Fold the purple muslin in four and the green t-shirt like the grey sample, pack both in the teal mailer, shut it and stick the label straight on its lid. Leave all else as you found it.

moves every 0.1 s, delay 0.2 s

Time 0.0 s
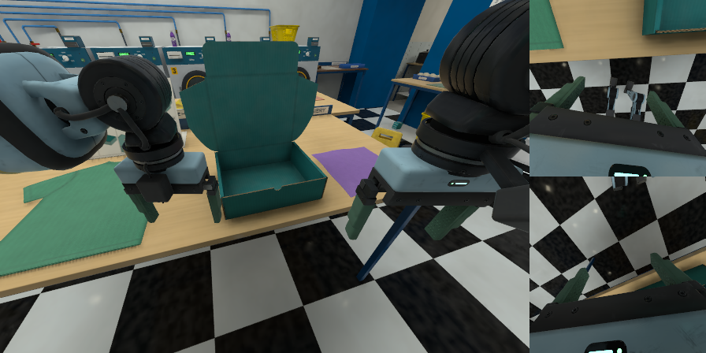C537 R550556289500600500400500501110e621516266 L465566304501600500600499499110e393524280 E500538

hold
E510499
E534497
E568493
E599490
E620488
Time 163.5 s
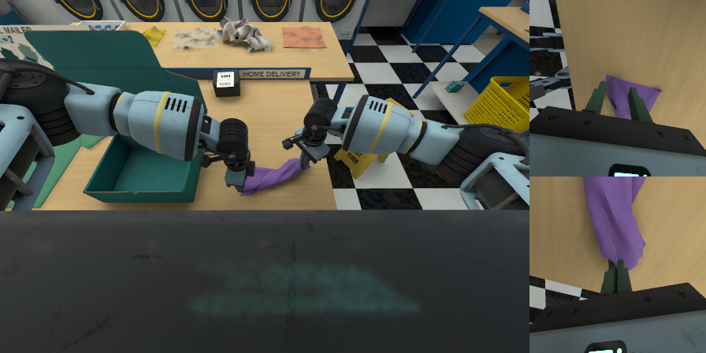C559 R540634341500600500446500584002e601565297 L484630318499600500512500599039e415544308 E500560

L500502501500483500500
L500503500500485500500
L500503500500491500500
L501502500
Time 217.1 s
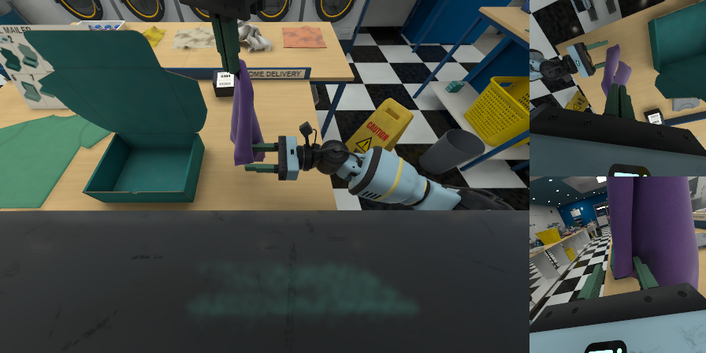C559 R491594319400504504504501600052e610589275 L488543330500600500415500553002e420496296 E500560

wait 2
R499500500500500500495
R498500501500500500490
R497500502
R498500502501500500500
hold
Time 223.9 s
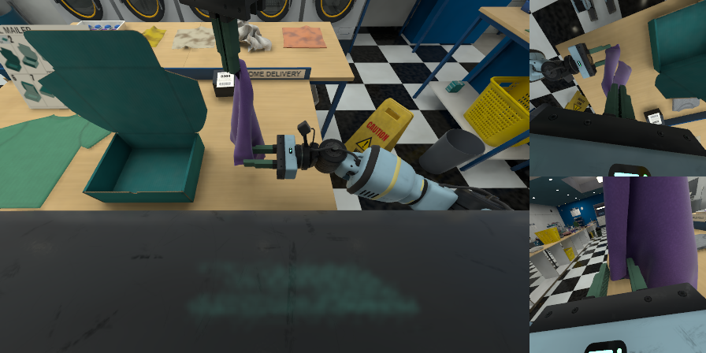C559 R490594320400503504504500600026e609590276 L488543330500600500415500553002e420496296 E500560

R500500500500500500494
hold
hold
hold
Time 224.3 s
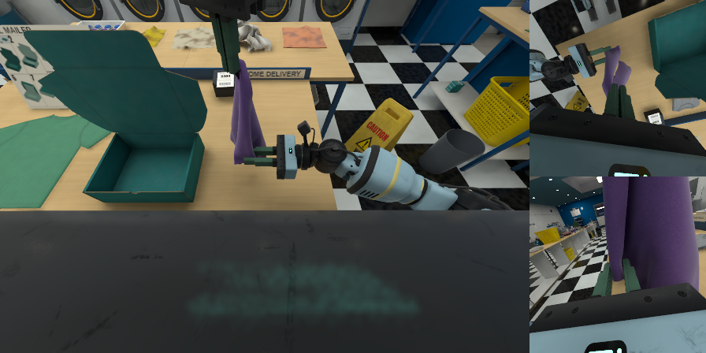C559 R490594320400503504504500600019e609590276 L488543330500600500415500553002e420496296 E500560

R500500500500500500493
hold
hold
hold
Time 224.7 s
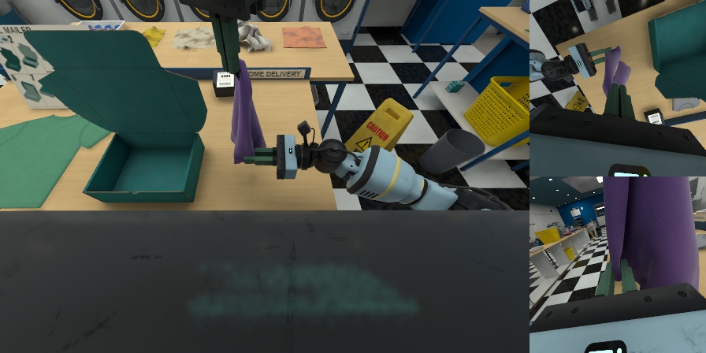C559 R490594320400503504504500600012e609590276 L488543330500600500415500553002e420496296 E500560

R500500500500500500495
hold
R500500500500500500495
R500500500500500500495
hold
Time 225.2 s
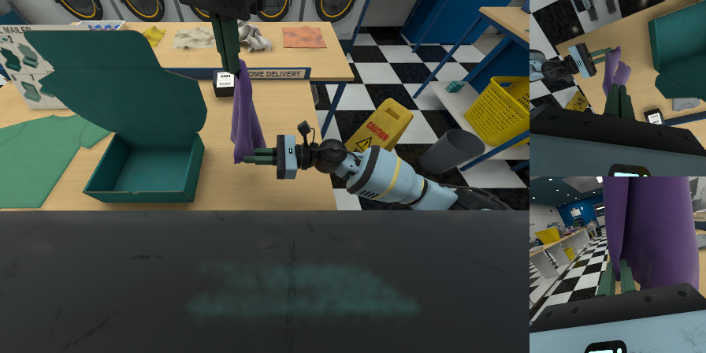C559 R490594320400503504504500600010e609590276 L488543330500600500415500553002e420496296 E500560

hold
hold
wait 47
R504499500500500498500 L500501500501502499500
R508498500500500496500 L499502501501505499500
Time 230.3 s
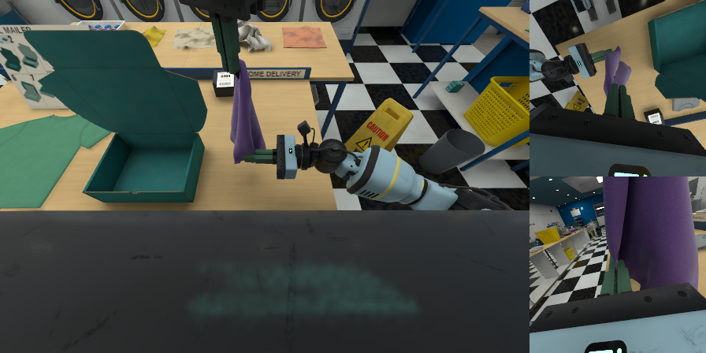C559 R490594320400503504504500600002e609590276 L488543330500600500415500553002e420496296 E500560

R510497500500500495500 L497502500501506498500e494501499
R510497500500500495500 L497503500501506498500
R511496500499500494500 L497503500501507498500
R512495501499500493500 L497503500501508497500
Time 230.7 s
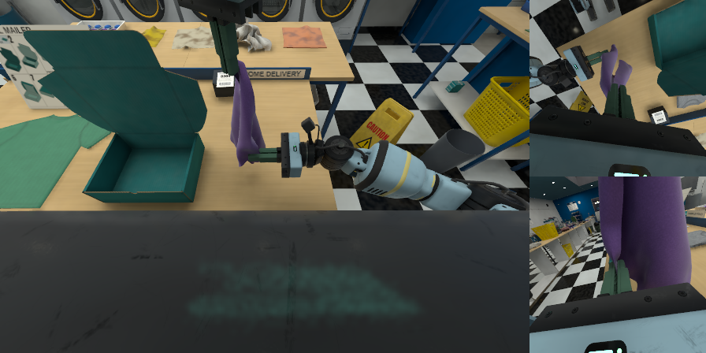C559 R494593320400509504504500600002e612585277 L487544330502600501419501558002e418497296 E500560

R514493501500500492500 L496503501501509497500
R516492501500499492500 L495504501501510497500
R517490502500500491500 L495505500502511496500
R517489502500500490500 L495505500502512495500
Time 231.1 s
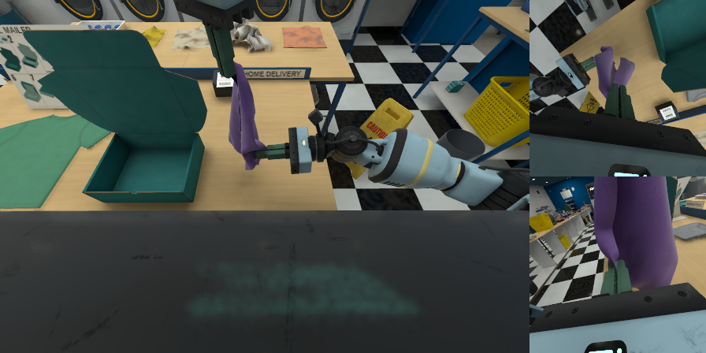C559 R499590320402520504504500600002e618575279 L486545330507600503427503568002e414499296 E500560

R518486503500500489500 L494505500502513495500
R518485503499499488500 L493506501502514495500
R517484504499499486500 L494506500502514495500
R516483504500499485500 L493506500502514496500e485509497
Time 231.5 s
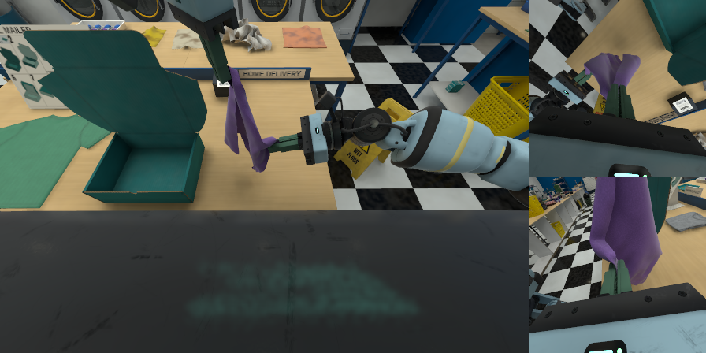C559 R507585321406534504504500600002e624561280 L483548330514599504441505581002e408503296 E500560

R516481504500500483500 L493506500503514495500e485508496
R515481504500500482500 L494505500502514495500
R514480506500500483500 L494506500502513496500
R513478507500500484500 L495505500502512496500
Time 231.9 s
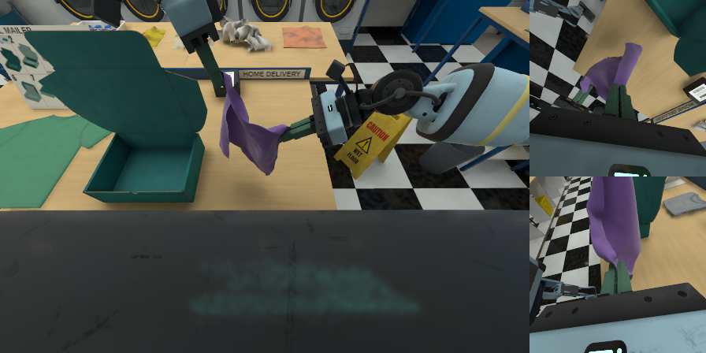C559 R514578323417555503504500600002e626545282 L481550331522597504460506591002e401507295 E500560

R512479506499500485500 L495505500502511496500
R510479506499500486500e490472506 L495504500501511496500
R509480506500499488500e490474505 L496503500501510497500
R507482505500499489500 L496504500501508497500
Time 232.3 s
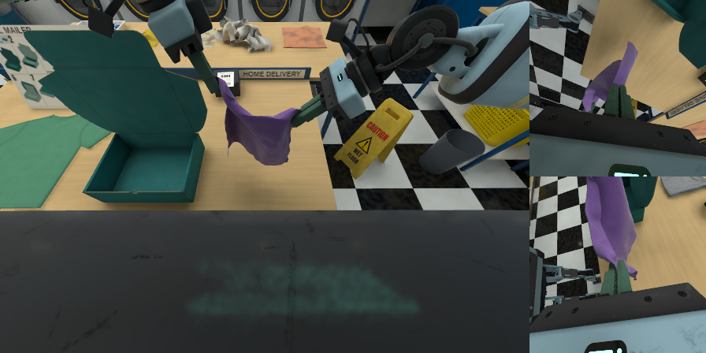C559 R521567326434575503504500600002e622529285 L478553331529596502479505598002e396513294 E500560

R506485505500500490500 L497503500502507497500
R505486504500500492500 L497502500501507498500
R505487504500500493500 L497502499501506498500
R504489503500500494500 L498502500501505498500
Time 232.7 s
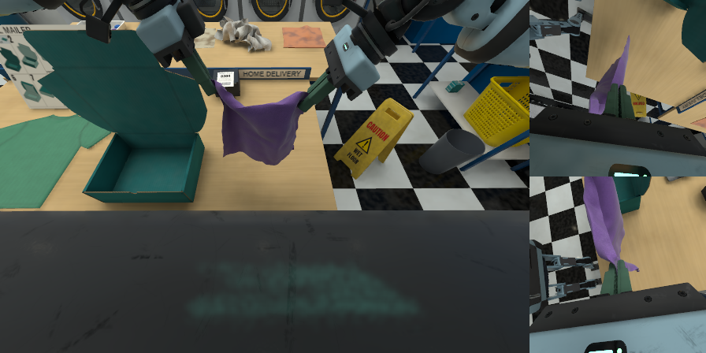C559 R523561327444583502504500600002e619523286 L477554331533595500490503599002e393515293 E500560

R502493502500500496500
hold
hold
hold
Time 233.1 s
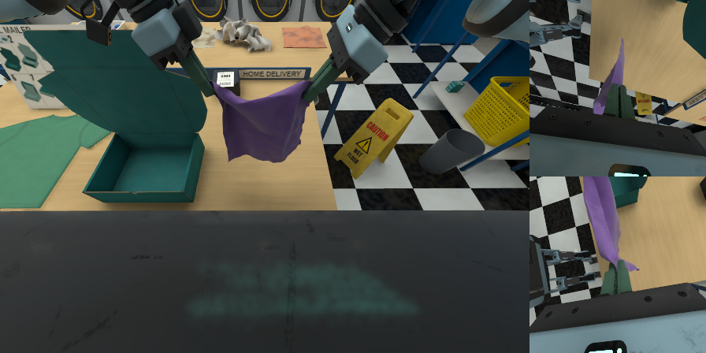C559 R525557329450587502504500600002e617518287 L476554331535594499496502600002e392517293 E500560

hold
hold
hold
hold
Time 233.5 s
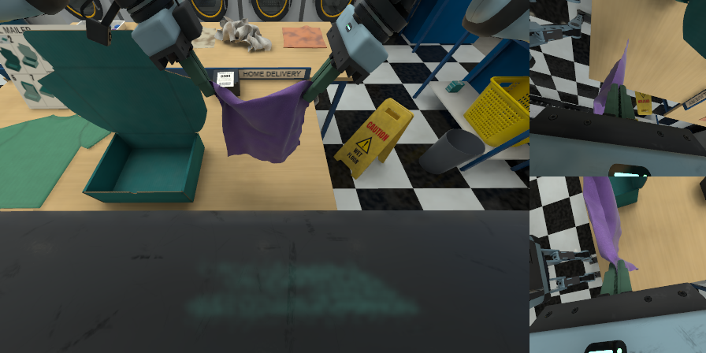C559 R525557329450587502504500600002e616518287 L476554331534594499495503600002e392517293 E500560

hold
hold
hold
hold
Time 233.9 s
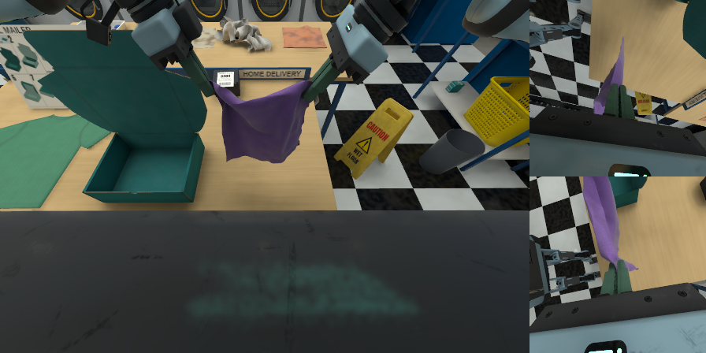C559 R525557328450587502504500600002e616518287 L476554331534594499495503600002e392517293 E500560

hold
hold
hold
hold
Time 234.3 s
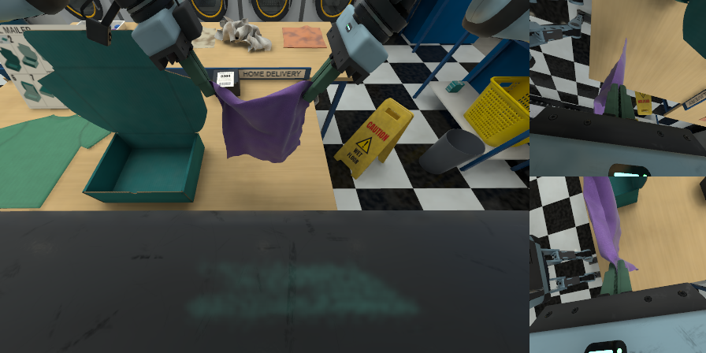C559 R525557329450587502504500600002e616518287 L476554330534594499495503600002e392517293 E500560

hold
hold
B500495500
B501487500
B502479500
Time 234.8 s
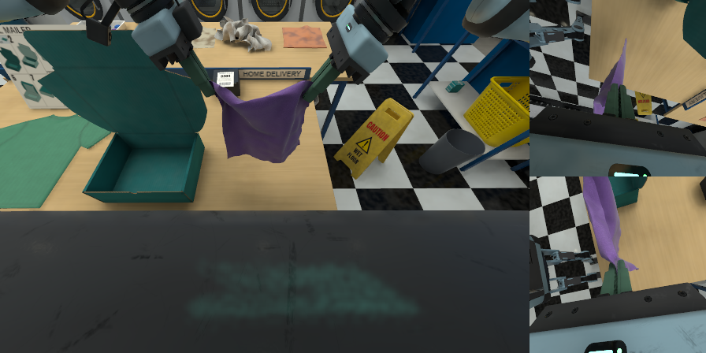C559 R525557329450587502504500600002e617518287 L476554330535594499495503600002e393517293 E500560

L504500500 B502474500
B502472500
B502474500
B501478500
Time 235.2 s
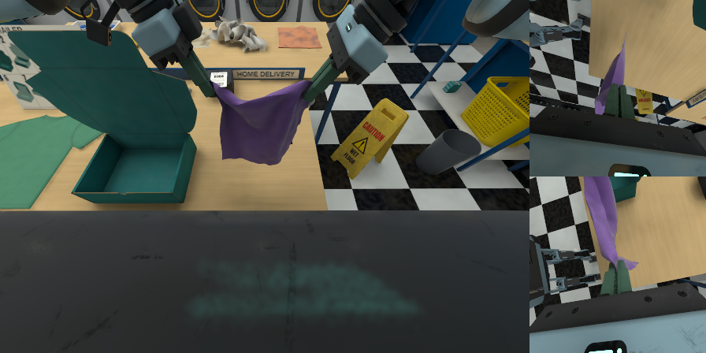C559 R525557328450587502504500600002e614518287 L476554330534594499495503600002e390517293 E500560

B501487500
hold
hold
hold
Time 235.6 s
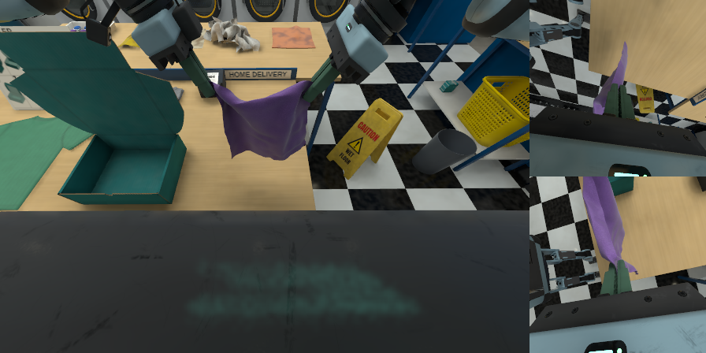C559 R524557329450587502504500600002e615518288 L476554330534594499495502600002e391517293 E500560

hold
hold
hold
hold
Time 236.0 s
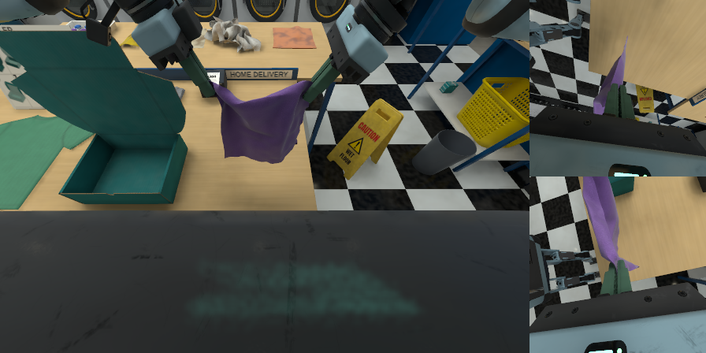C559 R525557328450587502504500600002e616518287 L476554330534594499495503600002e392517293 E500560

hold
hold
hold
hold
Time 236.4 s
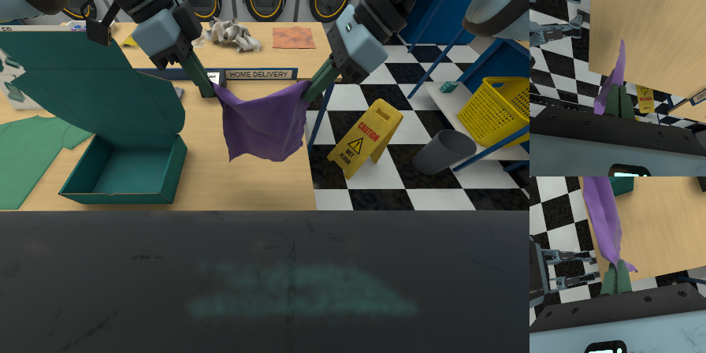C559 R525557329450587502504500600002e616518287 L476554330534594499495503600002e392517293 E500560

hold
hold
hold
hold
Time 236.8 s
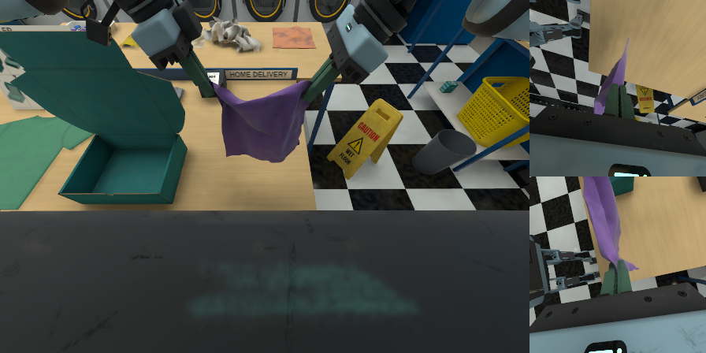C559 R525557329450587502504500600002e616518287 L476554330534594499495503600002e392517293 E500560

hold
hold
R500501497500502499500 L501501503500503500500
R501501494499505499500 L502502505500505501500
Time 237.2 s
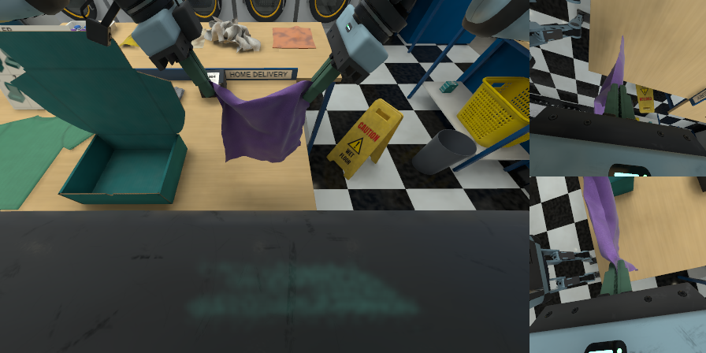C559 R525557329450587502504500600002e616518287 L476554330534594499495503600002e392517293 E500560

R502501493499506498500 L502502506501506502500
R502501493499507498500 L502502507501507502500
R501501492499507498500 L503502508501508501500
R501501492499507498500 L503503508501508501500
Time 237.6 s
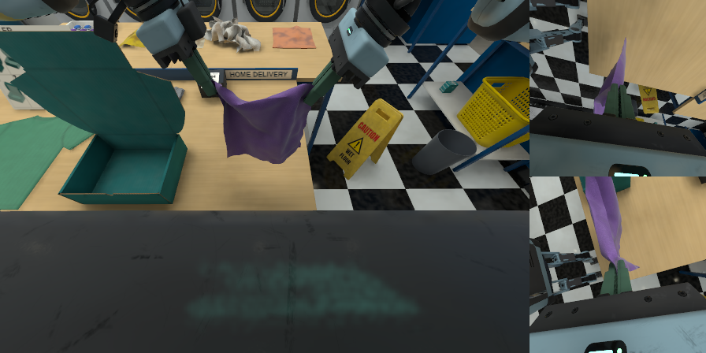C559 R525557326452588504511501599002e617517286 L477555333533595497503502600002e394518295 E500560

R501502491499508497500 L504503509501509502500
R502502490498509497500 L505503509501510502500
R502502489498510497500 L506503510501511502500
R502502489498511496500 L506504511502512502500
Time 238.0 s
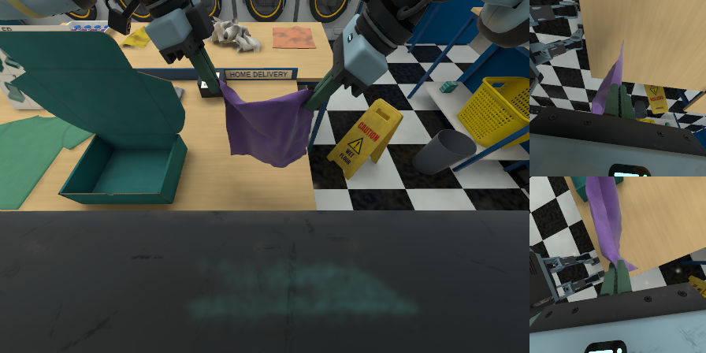C559 R525558322457590509524502597002e618514284 L479556337529595494518501598002e400519298 E500560

R501503489499512496500 L507504512502513503500
R502503488498513496500 L507504512501514503500
R502503487498514495500 L509505512501515503500
R502504488498515495500e493484497 L510506512502516503500
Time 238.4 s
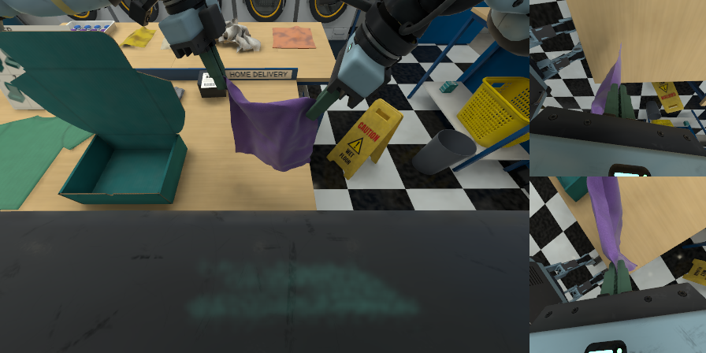C559 R526559318463592513539502592002e618511283 L481558341525596491534500594002e405519301 E500560

R502504489498516495500 L511505512502517503500
R502504489497516495500 L512505512502517503500
R502504491497516495500 L513505512502517504500
R502505492497517495500 L514507512502518504500
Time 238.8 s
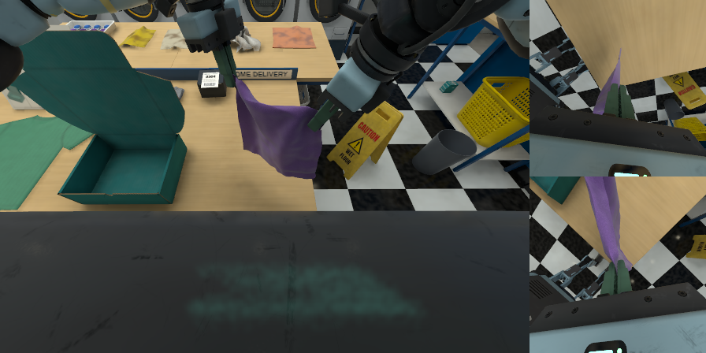C559 R527560312474595518560502580002e615505282 L486560346518598488556500583002e416520305 E500560

R501505493497517495500 L515506511503518503500
R499505493495517497500 L515506510504517502500
R498504493494517498500 L516505510504517501500
R497505494495516498500 L518506510504517501500
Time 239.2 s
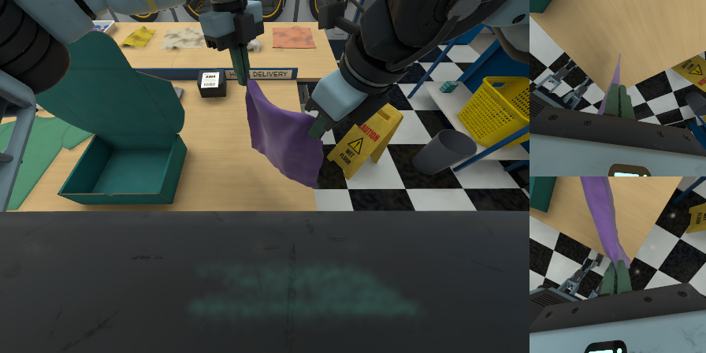C559 R527562309485597518578501563002e610500283 L492562351510599488576500565002e428521308 E500560

R495505495495516498500e485491504 L519505509504516501500
R494505495495515498500e485491504 L519505508503515501500
R493504495495514498500 L519505507503514501500
R494505496495513498500 L518505506503513502500
